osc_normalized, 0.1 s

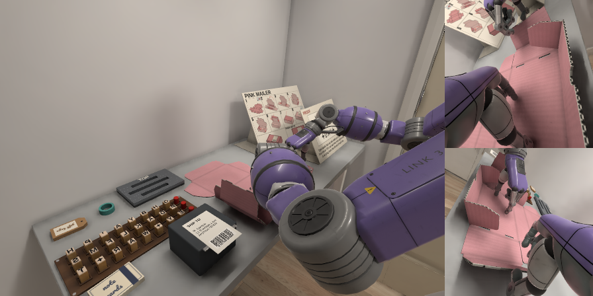R 512 -139 51, 13 11 -99, 38 91 15, 26, tips 15 19 106, 16 77 108, 6 43 75, -10 40 66. L 500 74 16, 13 6 -99, -52 86 -2, 48, tips 9 -1 124, 12 -85 125, 6 -44 73, -10 -41 64. Base. Camera 177 614 449, 62 -68 -39, -73 -68 1

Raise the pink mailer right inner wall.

[0.000, 0.000, 0.000, 0.000, 0.000, 0.000, 0.50, 0.000, 0.000, 0.000, 0.000, 0.000, 0.000, 0.000, 0.000, 0.000, 0.000, 0.000, 0.000, 0.000, 0.000, 0.000, 0.000, 0.000, 0.000, -0.08, 0.000, 0.000, 0.000, 0.000, 0.000, 0.000, 0.000, 0.000, 0.000, 0.000, 0.000, 0.000, 0.000, 0.000, 0.000]
